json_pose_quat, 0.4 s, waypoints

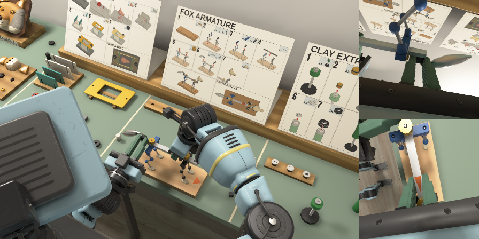R 574 -19 127, -1 35 -94, 100 1 0, 13. L 560 97 138, 98 2 17, -2 100 1, 13. Base. Camera 62 -343 991, 56 34 -76, 49 -87 -3
{"right": {"position": [0.574, -0.019, 0.127], "rotation": [0.126, -0.691, -0.701, -0.122], "gripper": 0.013}, "left": {"position": [0.560, 0.097, 0.138], "rotation": [0.766, -0.001, 0.642, 0.011], "gripper": 0.013}, "base": [0.000, 0.000, 0.000]}

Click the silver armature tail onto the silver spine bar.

{"right": {"rotation": [0.124, -0.690, -0.702, -0.122], "gripper": 0.000}, "left": {"position": [0.561, 0.097, 0.145], "rotation": [0.765, -0.003, 0.643, 0.011], "gripper": 0.009}}
